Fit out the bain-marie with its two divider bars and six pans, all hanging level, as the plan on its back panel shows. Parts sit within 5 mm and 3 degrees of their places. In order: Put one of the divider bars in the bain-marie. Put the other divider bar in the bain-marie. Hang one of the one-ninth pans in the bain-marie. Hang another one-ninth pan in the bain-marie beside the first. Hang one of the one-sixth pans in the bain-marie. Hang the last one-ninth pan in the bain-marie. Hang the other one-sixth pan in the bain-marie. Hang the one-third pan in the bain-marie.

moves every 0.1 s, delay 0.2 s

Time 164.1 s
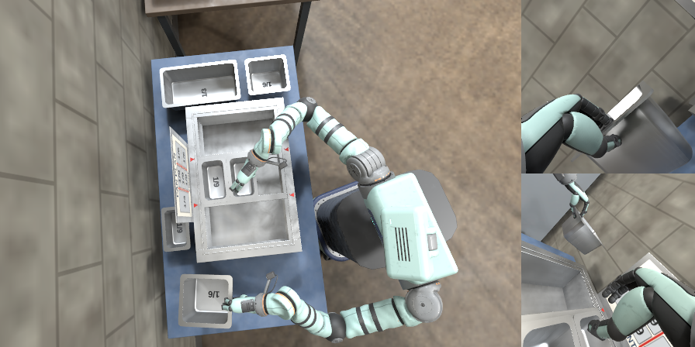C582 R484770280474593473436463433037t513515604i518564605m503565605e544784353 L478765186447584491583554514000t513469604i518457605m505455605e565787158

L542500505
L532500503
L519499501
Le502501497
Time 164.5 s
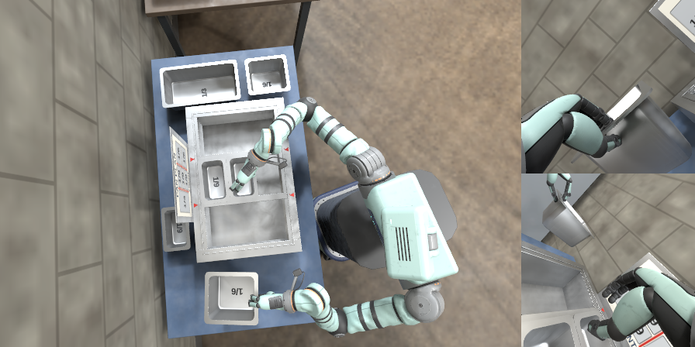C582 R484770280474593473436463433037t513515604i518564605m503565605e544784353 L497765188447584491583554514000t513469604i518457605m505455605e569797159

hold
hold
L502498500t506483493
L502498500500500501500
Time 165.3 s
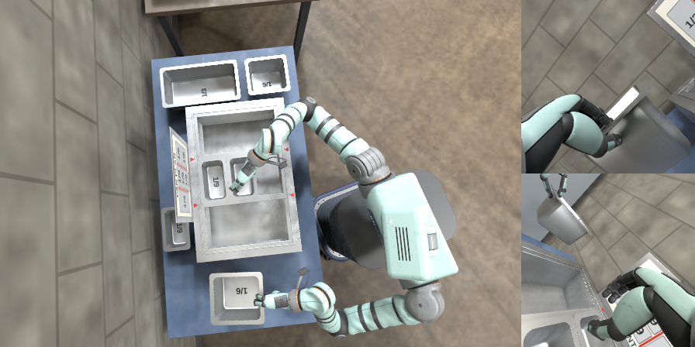C582 R484770280474593473436463433037t513515604i518564605m503565605e544784353 L500766189448585490583553514000t514469604i518457605m505456605e570798158

Le507461464
L502497500e508458469
Le507465477
L502497499
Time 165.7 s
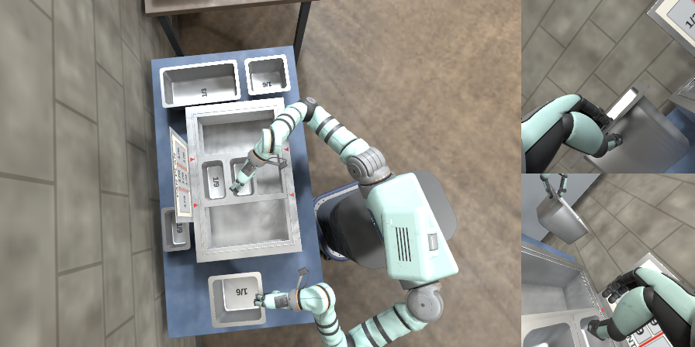C582 R484770280474593473436463433037t513515604i518564605m503565605e545784353 L500766189447585490583553515000t514469603i518456605m505456605e572783142

hold
hold
hold
hold
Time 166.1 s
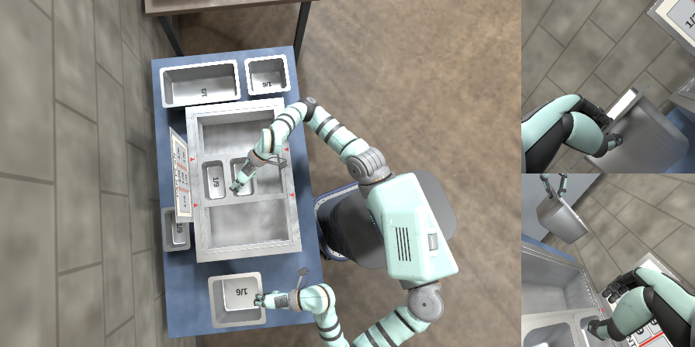C582 R484770280474593473436463433037t513515604i518564605m503565605e545784353 L500766188448585490583553515000t514469603i518456605m505456605e574774137

B500500497
B500500490
B499500481
Lt503483494 B499500471
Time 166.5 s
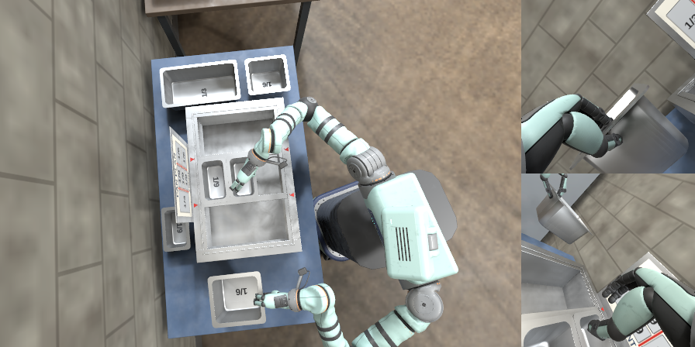C582 R484770281474593473436463433037t513515604i518564605m503565605e545784353 L499766189448585491584553514000t514469603i518456605m505456605e574774137

B499499462
B498499455
B498499448
B498500440
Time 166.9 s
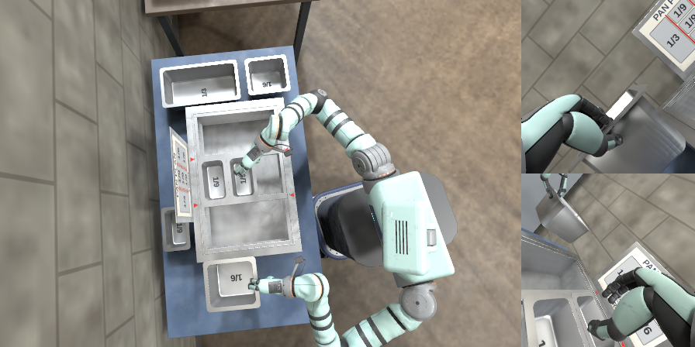C582 R488770296472593476429463440037t513515604i518564605m503565605e554784360 L495766203447585496585553506000t514469604i518456605m505457604e565774143

B497500434
B497499429
B497499426
B497499423
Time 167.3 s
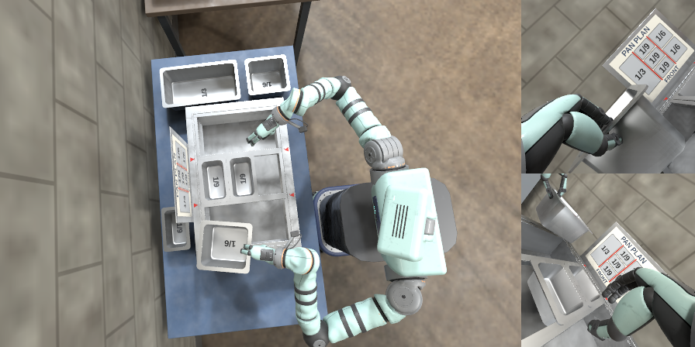C582 R501770323468593481419463454037t513515604i518564605m503565605e576784374 L489766231447585506584553490000t514469604i518456605m505457604e548774157

B497499421
B497499420
B497500420
B497500422
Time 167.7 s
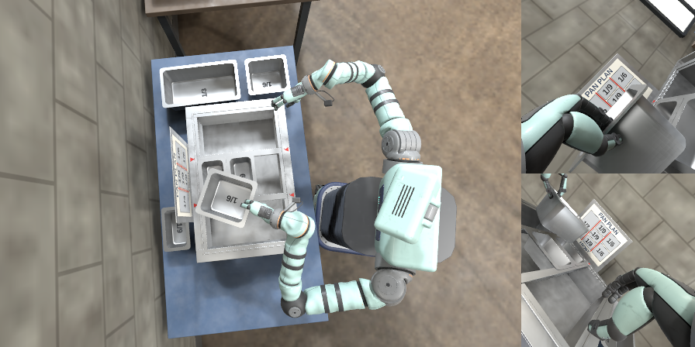C582 R523770354464593490411463475037t513515604i518564605m503565605e608784385 L490766267450585518579553470000t514469604i518456605m505457604e530774181

B497499424
B497499428
B498499432
B498499438
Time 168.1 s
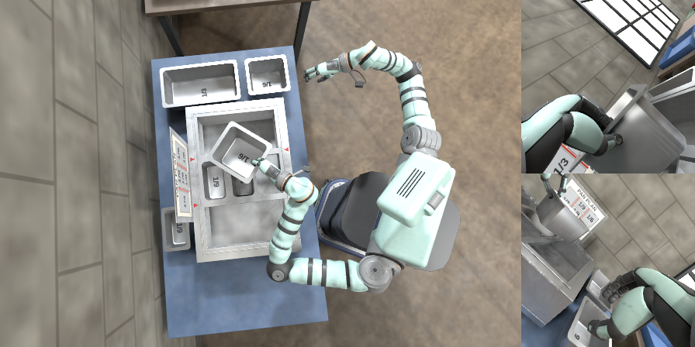C582 R552770378463593498407462497037t513515604i518564605m503565605e642784388 L500766302456585530570553452000t514469604i518456605m505457604e518774209

B498500445
B498500452
B498500459
B499500468
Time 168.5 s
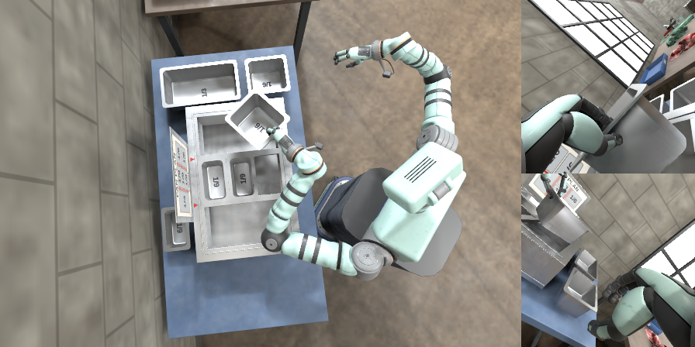C582 R578770392463593505408462514037t513515604i518564605m503565605e670784385 L512766326462585537560553440000t514469604i518456605m505456605e513774233

B499500477
B500499486
Lt502483493i499510496
hold
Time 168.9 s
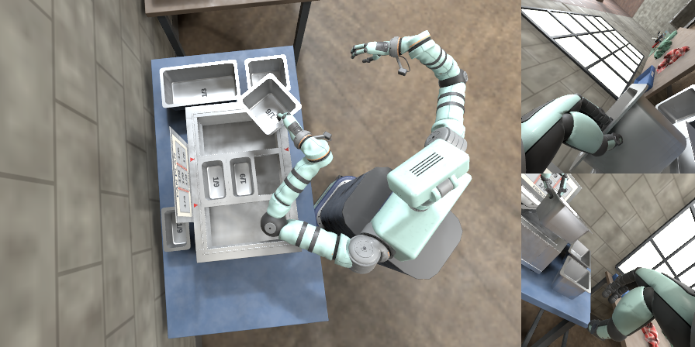C582 R592770397464593509410463522037t513515604i518564605m503565605e684784381 L520766337466585541554553435000t514469604i518456605m505456605e512774246

hold
hold
hold
hold
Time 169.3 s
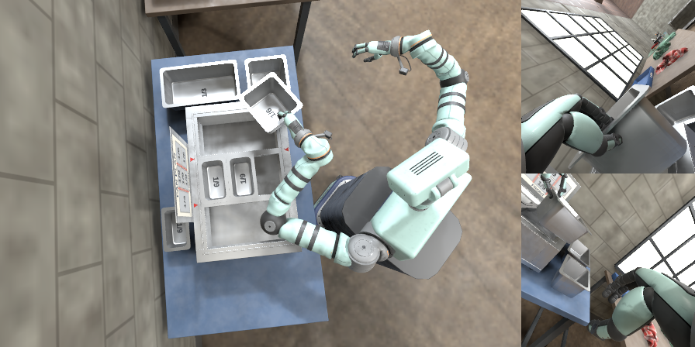C582 R592770397464593509410463522037t513515604i518564605m503565605e685784380 L520766338466585541554553435000t514468604i519456605m505456605e512774248

hold
L499498497
L489499492502504501500
L477500486504508502500
L465502480505511502500
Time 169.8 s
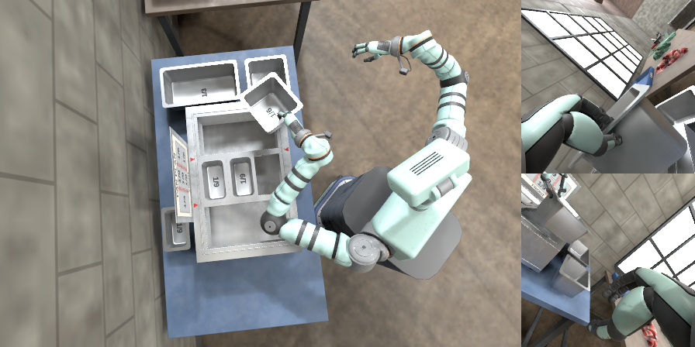C582 R592770397464593509410463522037t513515604i518564605m503565605e685784380 L520766338466585541554553435000t514468604i519456605m505456605e512774247

L457503476506513502500
L453504474507514503500
L453504473508515503500
L453503474507516503500
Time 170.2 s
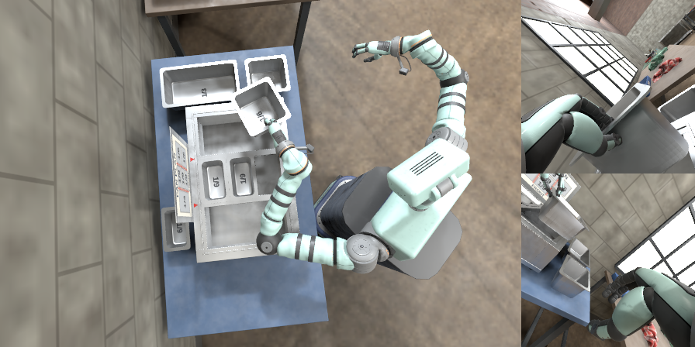C582 R592770397464593509410462522037t513515604i518564605m503565605e685784380 L506767331471581550542558430000t514468604i519456605m505456605e509777228

L453503475507516503500
L456502476508514503500
L457500477507512503500e503507493
L463499481506510503500e503530511
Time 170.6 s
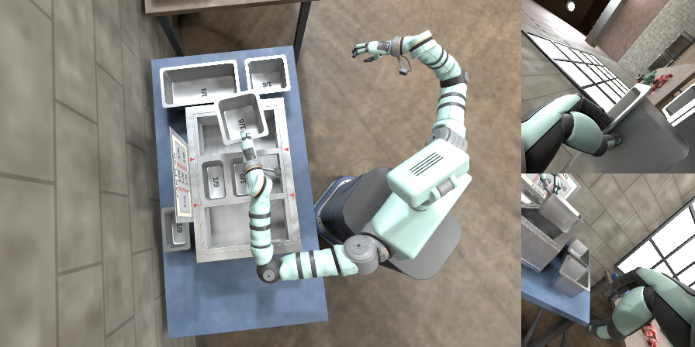C582 R592770397464593509410462522037t513515604i518564605m503565605e685784380 L485770321482576563523566428000t514468604i519456605m505456605e509773206

L471501485506510502500
L483501490504507502500
L496499496
hold
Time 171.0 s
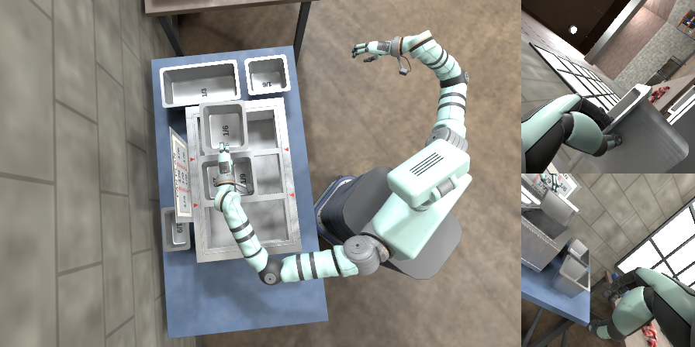C582 R592770397464593509410463522037t513515604i518564605m503565605e685784380 L468771312491569571509572431000t513468604i519456605m505455605e511780207

L503496500501500500500
hold
Lt504483493i497511496
hold
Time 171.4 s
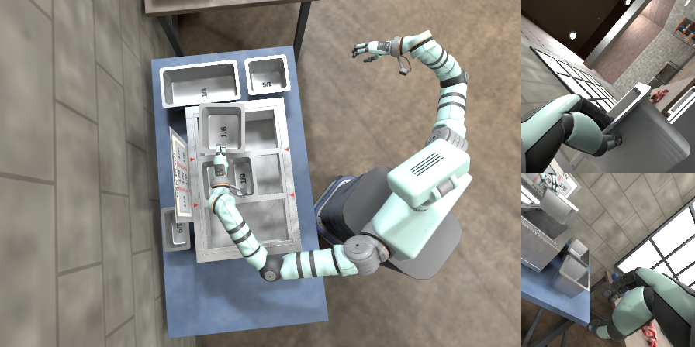C582 R592770397464593509410463522037t513515604i518564605m503565605e685784380 L467772311492569572507573432000t513468604i519456605m505455605e511782208

hold
L503498500
hold
hold
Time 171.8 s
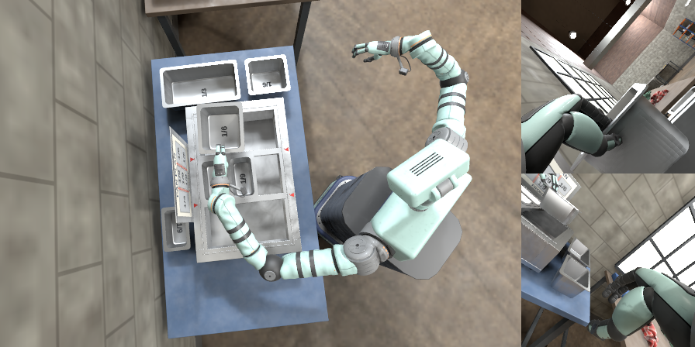C582 R592770397464593509410463522037t513515604i518564605m503565605e685784380 L467772312492569572507573432001t514469604i517455606m505456605e511782208

hold
L501497500e498493499
Le496482494
Le497476492
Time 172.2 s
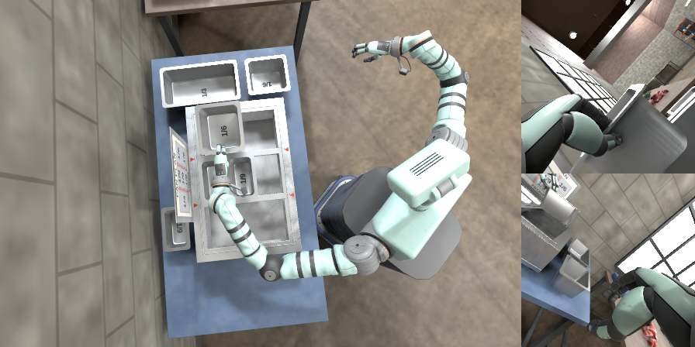C582 R592770397464593509410463522037t513515604i518564605m503565605e685784380 L467772312492569572507573432000t514469604i517455606m505456605e511782208

Le498476493
Le498477496
L501498498501500500500e498480498
Le499484499
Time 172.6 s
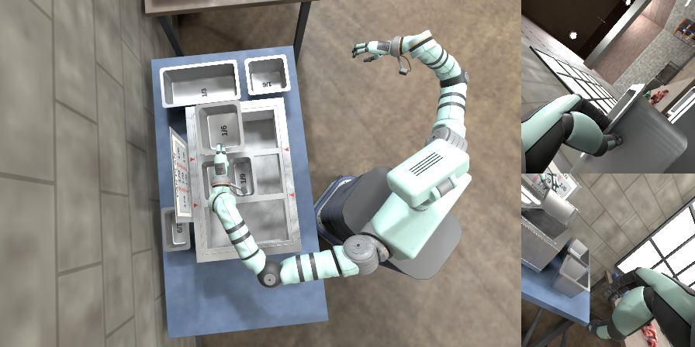C582 R592770397464593509410463522037t513515604i518564605m503565605e685784380 L467772312492568573507573432000t514469604i517455606m505456605e510771204

hold
hold
hold
L501505502499500502500
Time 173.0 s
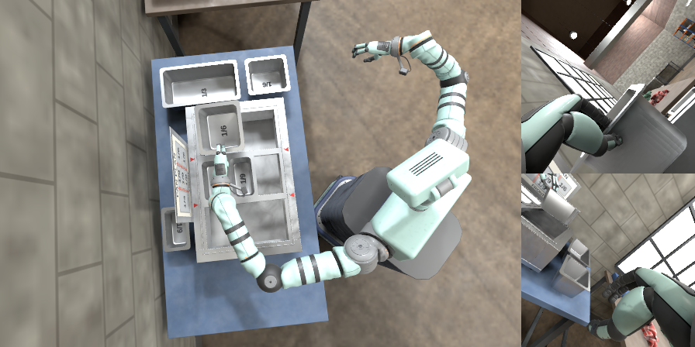C582 R592770397464593509410463522037t513515604i518564605m503565605e685784380 L467772312492568573507573432000t514469604i517455606m505457604e509764203

L501514503498500504500e499513507
L502516497t502483493e501519502
L502514490500500501500e503518496
L502513492497500499500e501510499
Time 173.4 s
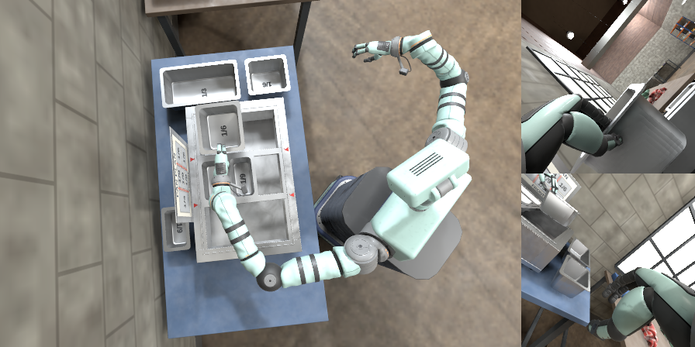C582 R592770397464593509410463522037t513515604i518564605m503565605e685784380 L467775313490570571505572430000t514469604i517455606m505457604e509766204

L502513499493500498500e498501507
L500515505489500497500e496494513
L497516507487499497500
L492514506488499498500
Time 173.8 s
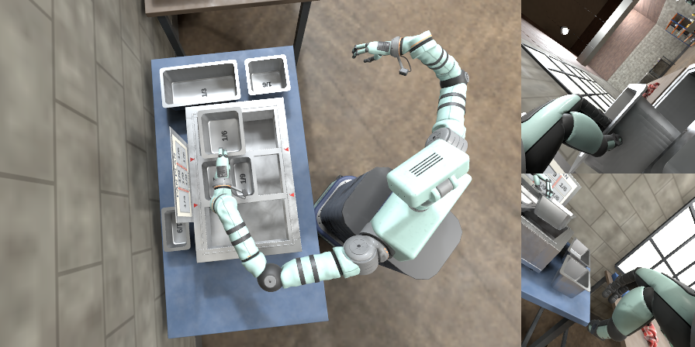C582 R592770396464593509410463522037t513515604i518564605m503565605e685784380 L467783311491574567506567426000t514469604i517456605m505457604e510770203

L487509503489499499500
L485508501490500499500
L487507501492500499500
L493503501496499500500
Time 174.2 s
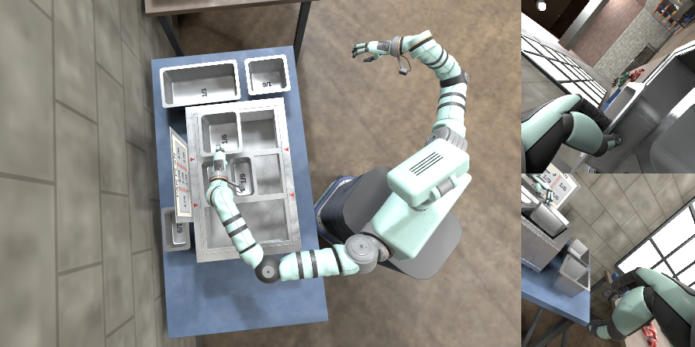C582 R592770397464593509410463522037t513515604i518564605m503565605e685784380 L463790313493586551509552415000t514469604i517456605m505457604e508765210

hold
L501497499500500500500
Lt501483493i500510496m499505497
hold
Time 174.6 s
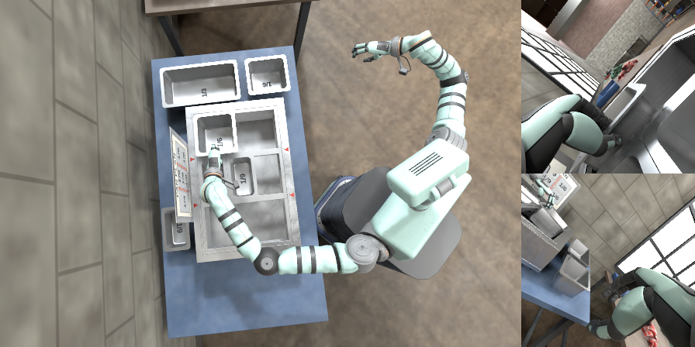C582 R592770397464593509410463522037t513515604i518564605m503565605e685784380 L459793314494590544509544411000t514469604i517456605m505457604e507765216

Lt501487495i500508497m500504498
L501497498t501496499i500503499m501501499
L501496498t501500500i499500500m501500500
L502495497t501501500i500499500m500499500
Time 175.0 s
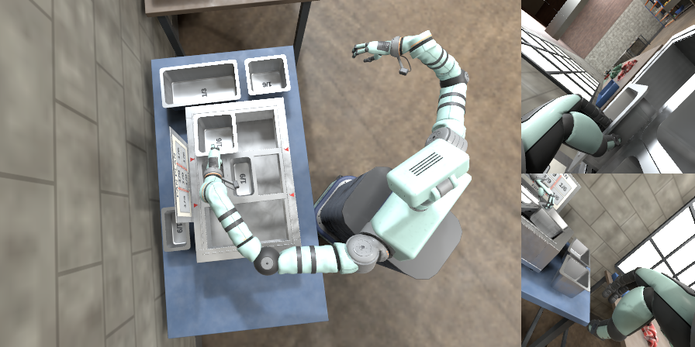C582 R592770397464593509410463522037t513515604i518564605m503565605e685784380 L459793314494590544509544411000t513469604i517456605m503456605e507765216

L502495497t501502500i500499500m500498500
L501496497t500502500i500498500
L501496497t500505499i499493499m501494499
Lt499511499i500485499m500490499
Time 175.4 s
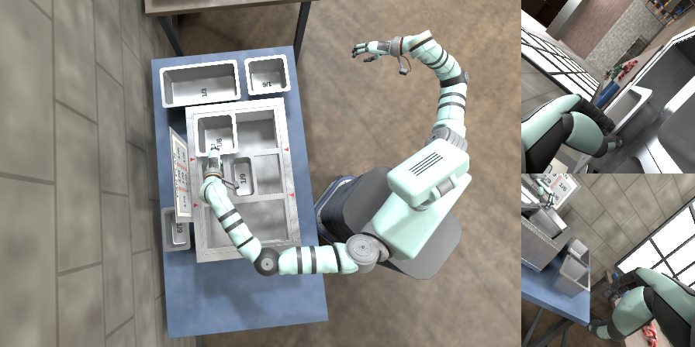C582 R592770397464593509410463522037t513515604i518564605m503565605e685784380 L460793313494590544509544411005t514471604i517454606m504454605e507764216

L501497498t499512499i501487499m500487499
L501496497t499509500i501493500m499492501
Lt500501501
L501497498t500496501
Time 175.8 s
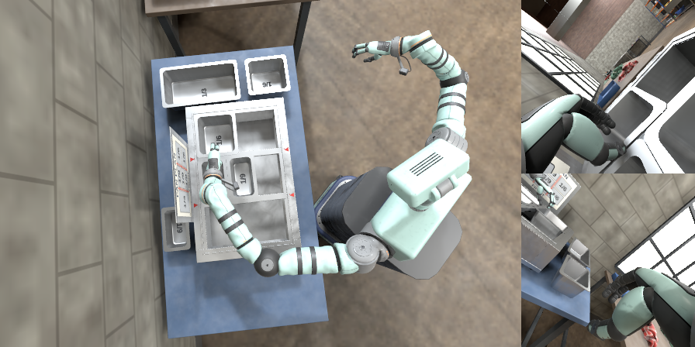C582 R592770397464593509410463522037t513515604i518564605m503565605e685784380 L460792313494590544509545411026t513482604i517442605m504444604e507764215

L501495498i501501500
L501485498
L501474498
L502469498
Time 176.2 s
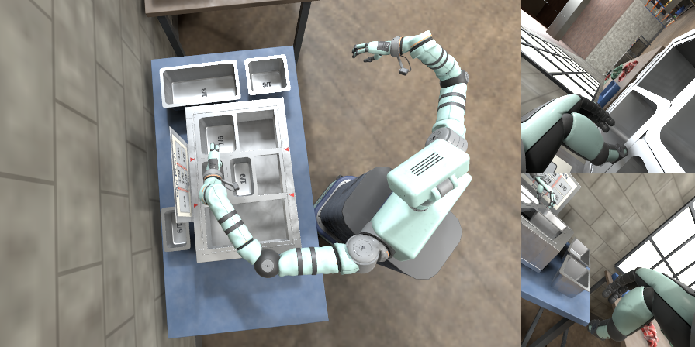C582 R592770397464593509410463522037t513515604i518564605m503565605e685784380 L460791312494590544509544411029t513482605i517440605m504440605e507763214

L502470498
L501481498
hold
hold
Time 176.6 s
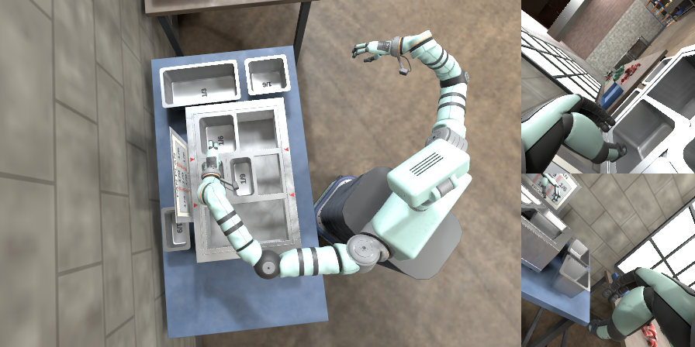C582 R592770397464593509410463522037t513515604i518564605m503565605e685784380 L460779312494590544509544411028t513481605i518441605m503440605e507758214

L501498499
L500498500500499500500
L496501507500495500500
L491506516500489500500e499495515
